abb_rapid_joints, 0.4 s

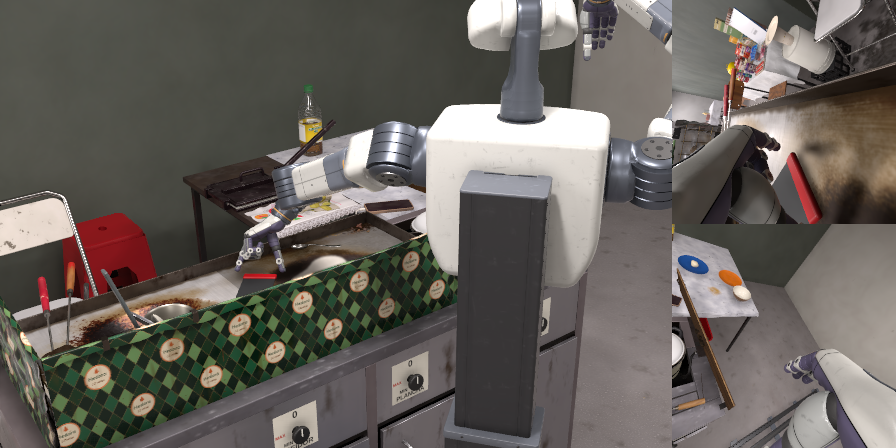R joints 109 20 -70 72 -110 97 -132, 643 -82 800, 0 0 -100, 100 0 0, 96, tips 15 -12 123, 21 106 124, 4 106 125, -13 107 122, -28 104 102. L joints 44 54 -58 42 39 -91 84, 403 678 264, -46 -10 -88, 21 -98 0, 72, tips 15 12 123, 15 -105 124, 6 -44 75, -10 -40 66, -21 -39 60. Torso joints 834. Base. Camera -1330 -143 1236, 86 30 -41, 31 -95 -4
T_ROB_R: MoveAbsJ [108.7,19.8,-70.2,72.4,-110.5,97.0,-131.7], vmax, fine, tool0;
T_ROB_R: g_MoveTo 96.0;
T_ROB_R: Set_thumb [15.0,-12.0,123.1];
T_ROB_R: Set_index [21.1,105.6,124.2];
T_ROB_R: Set_middle [4.0,106.3,125.3];
T_ROB_R: Set_ring [-12.5,106.7,121.6];
T_ROB_R: Set_little [-28.1,104.4,102.2];
T_ROB_L: MoveAbsJ [44.2,53.6,-58.1,41.5,39.0,-90.6,83.6], vmax, fine, tool0;
T_ROB_L: g_MoveTo 71.7;
T_ROB_L: Set_thumb [15.1,12.3,123.0];
T_ROB_L: Set_index [14.9,-105.3,123.7];
T_ROB_L: Set_middle [6.3,-43.5,74.7];
T_ROB_L: Set_ring [-9.9,-39.8,66.1];
T_ROB_L: Set_little [-21.1,-39.1,59.6];
Set_torso [834.2];
Set_base [0.0,0.0,0.0];

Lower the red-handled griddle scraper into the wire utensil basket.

T_ROB_L: MoveAbsJ [44.0,52.2,-58.2,39.0,38.5,-89.0,83.4], vmax, fine, tool0;
T_ROB_L: Set_thumb [15.0,12.0,123.1];
T_ROB_L: Set_index [15.4,-105.6,124.2];
T_ROB_L: Set_middle [6.3,-43.5,74.6];
T_ROB_L: Set_ring [-9.9,-39.7,66.6];
T_ROB_L: Set_little [-21.7,-38.9,60.3];
Set_base [-0.1,0.0,0.0];
